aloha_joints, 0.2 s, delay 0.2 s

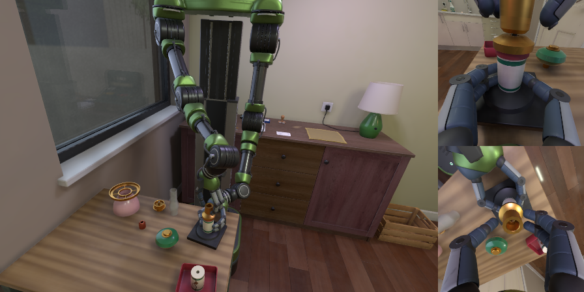R joints -35 43 35 -13 -111 -23, 549 81 890, 4 6 -100, 55 83 7, 42, tips 0 -30 146, 12 28 146, -12 29 146. L joints -6 3 41 122 -55 -50, 548 83 801, 97 -18 -13, -18 -98 -2, 33, tips 0 24 144, 12 -26 146, -12 -26 146. Torso joints 736. Base. Camera 1175 179 1420, -91 -11 -41, -14 99 6
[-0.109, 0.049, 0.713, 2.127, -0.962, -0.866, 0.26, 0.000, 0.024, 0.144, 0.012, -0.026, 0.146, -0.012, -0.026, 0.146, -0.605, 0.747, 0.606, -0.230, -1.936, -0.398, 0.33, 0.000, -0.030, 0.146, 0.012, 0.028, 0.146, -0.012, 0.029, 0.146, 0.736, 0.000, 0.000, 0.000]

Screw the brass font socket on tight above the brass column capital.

[-0.106, 0.068, 0.667, 2.132, -0.972, -0.867, 0.14, 0.000, 0.002, 0.136, 0.012, -0.007, 0.140, -0.012, -0.008, 0.141, -0.661, 0.582, 0.899, -0.596, -1.681, -1.272, 0.33, 0.000, -0.030, 0.146, 0.012, 0.028, 0.146, -0.012, 0.029, 0.146, 0.735, 0.000, 0.000, 0.000]
